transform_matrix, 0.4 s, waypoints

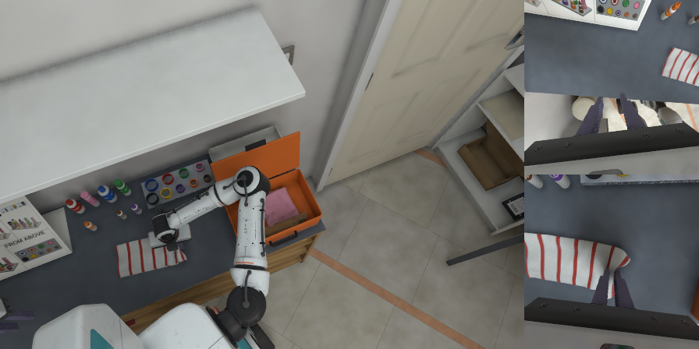R 393 -177 32, 3 6 -100, -43 -90 -6, 12. L 456 288 192, -4 -8 -100, -5 -100 8, 40. Base. Camera -14 -242 1281, 31 -26 -91, -65 -76 -1
right matrix: 0.902 -0.431 0.028 0.393 -0.432 -0.900 0.057 -0.177 0.000 -0.064 -0.998 0.032; gripper: 0.012
left matrix: 0.998 -0.051 -0.036 0.456 -0.053 -0.995 -0.083 0.288 -0.031 0.085 -0.996 0.192; gripper: 0.040
base: 0.000 0.000 0.000

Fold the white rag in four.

right matrix: 0.902 -0.432 0.017 0.395 -0.432 -0.901 0.031 -0.174 0.002 -0.036 -0.999 0.047; gripper: 0.008
left matrix: 0.998 -0.049 -0.036 0.457 -0.052 -0.995 -0.084 0.287 -0.032 0.086 -0.996 0.192
